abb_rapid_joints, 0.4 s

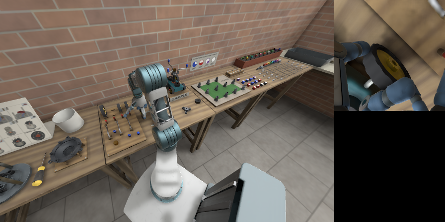R joints 54 -33 16 112 0 52 6, 487 -267 928, 0 0 -100, 89 -46 0, 92, tips 0 -55 157, 126 0 136, 0 56 158, 24 0 98. Torso joints 585. Base. Head -54 46. Camera -14 97 1558, 40 -56 -72, -81 -58 0
MoveAbsJ [54.5,-32.8,16.2,112.0,0.1,51.6,5.7], vmax, fine, tool0;
g_MoveTo 92.1;
Set_thumb [0.0,-54.9,157.4];
Set_index [126.0,0.0,135.9];
Set_middle [0.0,56.2,157.8];
Set_ring [23.5,0.0,98.2];
Set_torso [584.9];
Set_base [0.0,0.0,0.0];
Set_head [-54.2,46.4];

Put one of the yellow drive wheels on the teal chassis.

MoveAbsJ [54.5,-32.8,16.6,112.4,0.3,50.9,5.5], vmax, fine, tool0;
g_MoveTo 77.2;
Set_thumb [0.0,-42.4,156.0];
Set_index [125.8,0.0,136.1];
Set_middle [0.0,35.2,154.6];
Set_ring [23.5,0.0,98.1];
Set_base [-0.2,0.0,0.0];
